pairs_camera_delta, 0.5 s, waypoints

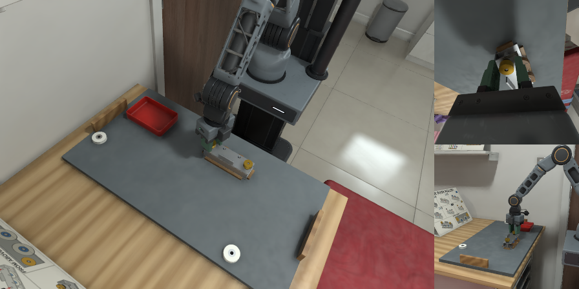R -15 -7 836, -12 61 78, 74 -47 49, 31. Camera 726, 12 -61 -78

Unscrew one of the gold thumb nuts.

position x=+0 y=+0 z=+0 rotation rx=-8.8 ry=+42.5 rz=+54.1
